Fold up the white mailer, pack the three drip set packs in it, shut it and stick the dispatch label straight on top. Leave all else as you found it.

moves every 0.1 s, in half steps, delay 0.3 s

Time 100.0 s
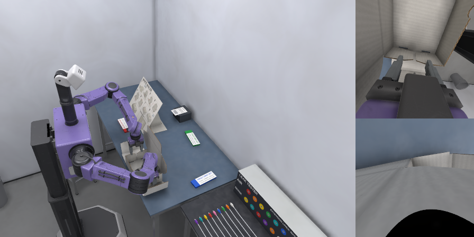C538 R474855534509599504545500411007e462762458 L442840585499600500411499455061e396760652

hold
R500492500
R498458497502500499500
R495420491502500496500
R494386487e482448455
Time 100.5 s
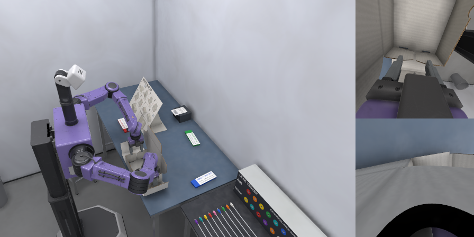C538 R474855534509599504545500411030e462762458 L442840586500600500411500455062e396760652

R500376474502502496500e474448442
R514390450505518503500e460462422
R533410423509534511500
R550434399512546518500
R558450387513550523500
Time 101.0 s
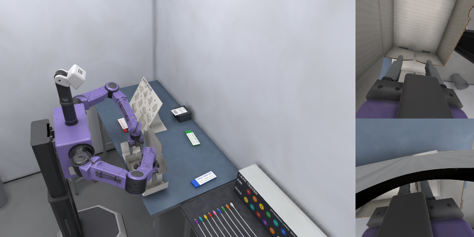C538 R474840532511599506544500410030e460755452 L442840586500600500411500455062e396760652

R563464380514550524500
R560480383517546522500
R551514400527534517500
R535548426537520511510
R514574466546508507500
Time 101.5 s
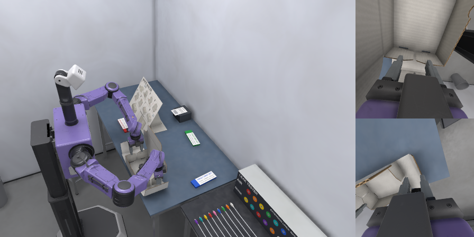C538 R483828513502599511517511402030e449752435 L442840586500600500411500455061e396760652

R494578505552504504514
R477564542558502502500
R467548565561502503506
R465538574562500501500
R469536573558500502503
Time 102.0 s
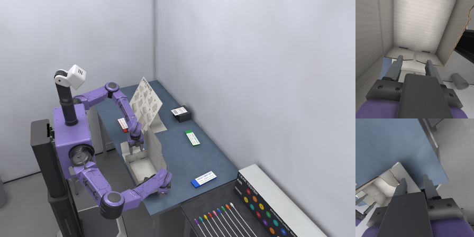C538 R487837504497593536505536407045e438758424 L442840585500600500411500455062e396760652

R481540563548502500500
R491536553537502501500
R495520542523502500500
R495498535513500500500
R488478533505496496500e501502502
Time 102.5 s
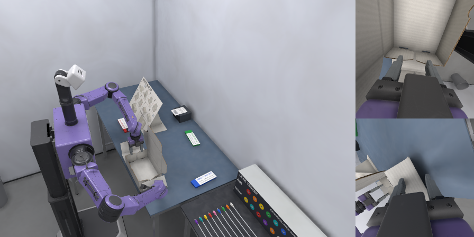C538 R482845516496574567504567426054e437762423 L442840585500600500411500455061e396760652

R483466534502492493497e499496498
R479462537498486484500e499494498
R474462541494480477495e501494502
R472468545487474467500e509488505
R469474548480470459496
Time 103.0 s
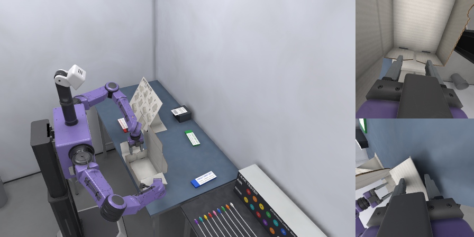C538 R480843522496568573506573432051e439764425 L442840585500600500411500455062e396760652

R472484548474470452500
R475488546472470446500
R481494543469472442500
R488494540472476443500
R495496529479484458500
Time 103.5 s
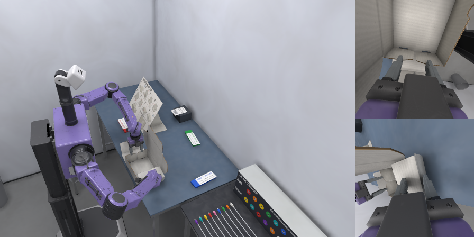C538 R475838530501576565533561428043e440762426 L442840585500600500411500455062e396760652

hold
R503498510
hold
hold
hold
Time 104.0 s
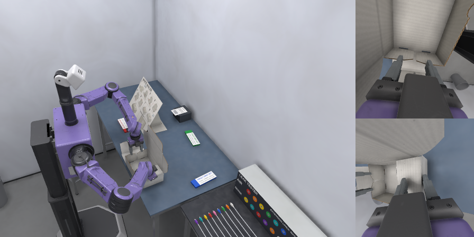C538 R473837536516583554556537426043e446759431 L442840585500600500411500455061e396760652

R501514504487504493497
R503528508473510486496
R503540508467514481500
R504544505467516481496e545514563
R503546500472514484500
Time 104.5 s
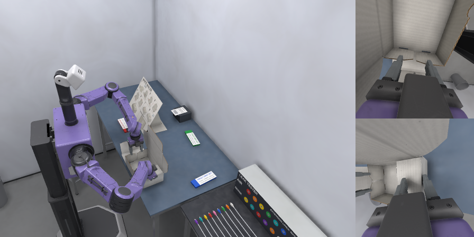C538 R473838536518584552557534425039e447759432 L442840585500600500411500455062e396760652

R503546498476512486496
R502548493478512489500
R504548492481510489495
R506546488483510491500
R508542484484510492495
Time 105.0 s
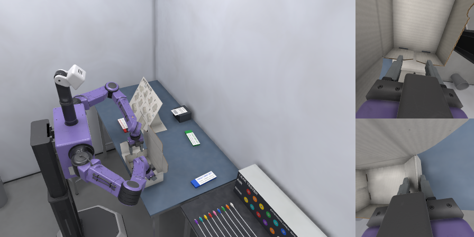C538 R473845537531589533552513416031e454760442 L442840585500600500411500455061e396760652

R509534485486508496500
R507526489490504497495
hold
R503510495497502500495
hold
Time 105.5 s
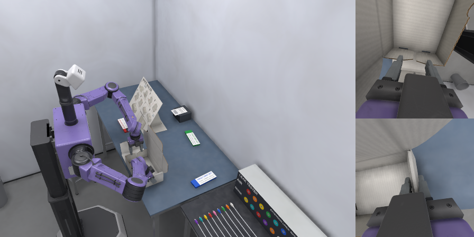C538 R474851535538590522548502412020e458763448 L442840585500600500411500455061e396760652

R503508498497500500495
hold
hold
hold
R502506499500500500495
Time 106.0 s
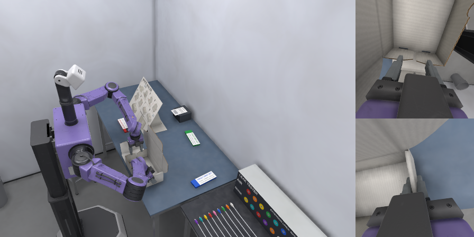C538 R474852535538590521547500412015e458763449 L442840585500600500411500455061e396760652

hold
R502506499500500500504
R502508499
R502516499
R503524498
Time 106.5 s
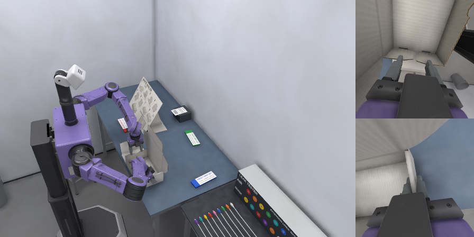C538 R474852535539590521548500412014e458763449 L442840585500600500411500455061e396760652

R503534498
R502540496498502501504
hold
R502540496
hold
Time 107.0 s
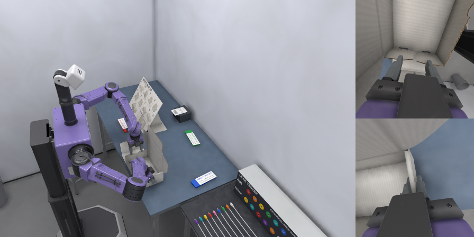C538 R474852535539590521548500412013e458763449 L441840585501600500411501455061e396760651

hold
hold
hold
hold
hold
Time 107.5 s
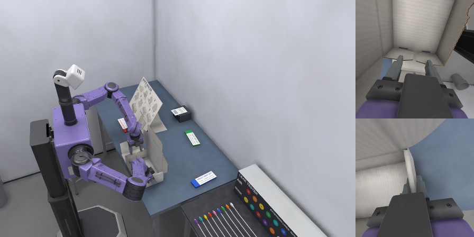C538 R474853535539589521547500412013e459764450 L441840586500600500411500455061e396760651

R502534496500500503509
R503538495
hold
R506530495500500500509
hold
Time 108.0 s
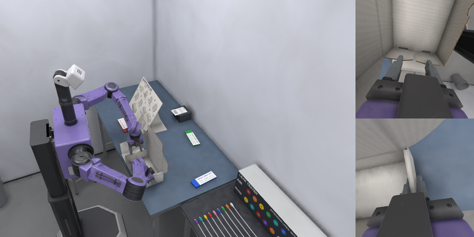C538 R474854534539590521548500412014e459764450 L441840586500600500411500455061e396760652

hold
R508522497502500496500
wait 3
R508518497502500496504 L500464500
R508512497 L498424501500496500500e486456511
R508506497 L498408504499478496500e480444513
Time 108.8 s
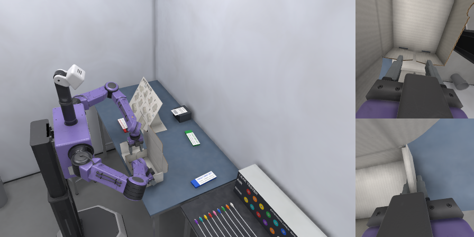C538 R474855534537591520547500412014e459764451 L441840586500600500411500455061e396760652

R508502497 L498418504497456492497e476450514
L497446505497436490500e472460520
R506500498 L496464508494424487500e472470517
L495476509494418487500e474474516
L493482511493416485500e474474513
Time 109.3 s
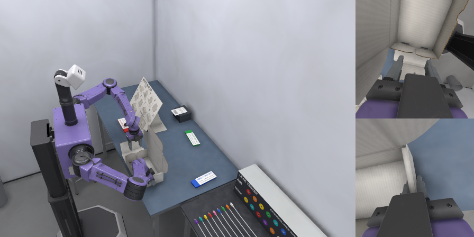C538 R474855534537591519547500412013e459764450 L441828586503600499417502445059e394753653

L494486515493414485500e474478513
L492488519493414485497e471482515
L488492527493414488500
L483498537491414492500
L477506551488414497500
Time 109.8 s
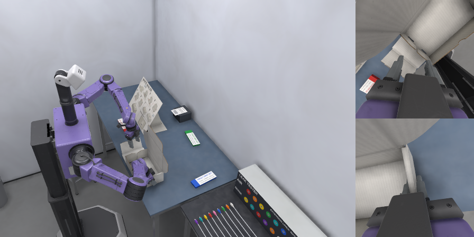C538 R475855534538590520547500412013e459764450 L440823588513599499456505410059e389748656

L470516568484416502495e427510537
L467524580482416507500e414522543
L463532588479416509495
L463534591479416509500
L463536591479416509495
